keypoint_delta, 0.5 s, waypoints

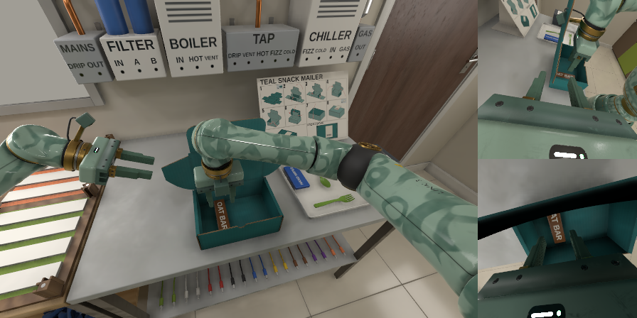R -47 433 312, 0 100 2, 97 -1 24, 47. L -225 331 336, 87 45 20, 24 -4 -97, 44. Base. Head -14 42. Camera 1314, 0 67 74, 100 0 0

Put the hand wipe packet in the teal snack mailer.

R699479540498500497499502495 L501500500499500500499500500 B500500500
